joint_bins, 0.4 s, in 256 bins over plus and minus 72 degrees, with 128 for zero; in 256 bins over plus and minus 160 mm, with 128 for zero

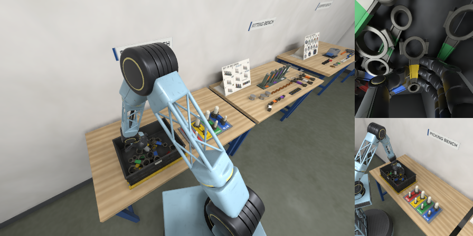R joints -34 42 11 118 -63 29 70, 553 345 828, 29 -16 -94, 84 52 17, 17, tips 0 -21 176, 30 20 178, 0 20 178, -30 19 177. Torso joints 519. Base. Camera 19 192 1669, 67 -10 -73, -15 -99 0

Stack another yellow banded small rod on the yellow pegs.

133 122 133 129 135 131 119 3 128 129 127 128 127 128 128 126 128 128 126 128 128 128 128 128
